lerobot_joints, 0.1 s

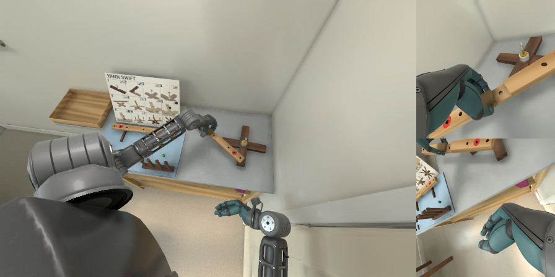R joints 14 14 -49 99 60 -88 54, 252 79 172, -87 36 -33, 46 37 -80, 10, tips 15 34 125, 21 59 125, 4 59 125, -12 60 122. L joints -20 23 16 108 22 -57 10, 420 447 114, 0 -3 -100, -96 -27 1, 28, tips 15 -26 124, 24 -69 125, 7 -69 124, -10 -43 56. Torso joints 553. Base. Head 61 62. Camera 192 56 878, 23 41 -88, 87 -49 0
{"right_j1.pos": 13.7, "right_j2.pos": 14.2, "right_j3.pos": -48.8, "right_j4.pos": 98.9, "right_j5.pos": 60.2, "right_j6.pos": -88.3, "right_j7.pos": 54.5, "right_grip.pos": 10, "right_thumb_x.pos": 15.1, "right_thumb_y.pos": 34.4, "right_thumb_z.pos": 124.6, "right_index_x.pos": 20.8, "right_index_y.pos": 59.4, "right_index_z.pos": 125.3, "right_middle_x.pos": 4.0, "right_middle_y.pos": 59.4, "right_middle_z.pos": 125.2, "right_ring_x.pos": -12.5, "right_ring_y.pos": 60.3, "right_ring_z.pos": 121.9, "left_j1.pos": -19.6, "left_j2.pos": 22.6, "left_j3.pos": 16.2, "left_j4.pos": 107.9, "left_j5.pos": 22.0, "left_j6.pos": -57.2, "left_j7.pos": 10.1, "left_grip.pos": 29, "left_thumb_x.pos": 14.8, "left_thumb_y.pos": -26.2, "left_thumb_z.pos": 124.0, "left_index_x.pos": 23.6, "left_index_y.pos": -68.7, "left_index_z.pos": 125.4, "left_middle_x.pos": 7.1, "left_middle_y.pos": -69.0, "left_middle_z.pos": 124.2, "left_ring_x.pos": -9.9, "left_ring_y.pos": -43.0, "left_ring_z.pos": 55.7, "t1.pos": 552.6, "forward.pos": 0.0, "left.pos": 0.0, "turn_left.pos": 0.0, "pan.pos": 60.6, "tilt.pos": 61.9}

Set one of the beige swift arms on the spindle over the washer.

{"right_j1.pos": 13.7, "right_j2.pos": 14.2, "right_j3.pos": -48.8, "right_j4.pos": 98.9, "right_j5.pos": 60.3, "right_j6.pos": -88.3, "right_j7.pos": 54.5, "right_grip.pos": 10, "right_thumb_x.pos": 15.1, "right_thumb_y.pos": 34.1, "right_thumb_z.pos": 123.9, "right_index_x.pos": 20.8, "right_index_y.pos": 59.6, "right_index_z.pos": 125.4, "right_middle_x.pos": 4.0, "right_middle_y.pos": 59.0, "right_middle_z.pos": 124.8, "right_ring_x.pos": -12.5, "right_ring_y.pos": 60.3, "right_ring_z.pos": 122.0, "left_j1.pos": -11.6, "left_j2.pos": 23.9, "left_j3.pos": 10.7, "left_j4.pos": 103.4, "left_j5.pos": 22.4, "left_j6.pos": -58.5, "left_j7.pos": 8.5, "left_grip.pos": 14, "left_thumb_x.pos": 19.9, "left_thumb_y.pos": -65.1, "left_thumb_z.pos": 106.8, "left_index_x.pos": 20.8, "left_index_y.pos": -46.0, "left_index_z.pos": 117.4, "left_middle_x.pos": 5.9, "left_middle_y.pos": -51.2, "left_middle_z.pos": 117.2, "left_ring_x.pos": -9.9, "left_ring_y.pos": -43.0, "left_ring_z.pos": 55.6, "t1.pos": 552.7, "forward.pos": 0.0, "left.pos": 0.0, "turn_left.pos": 0.0, "pan.pos": 60.5, "tilt.pos": 61.9}
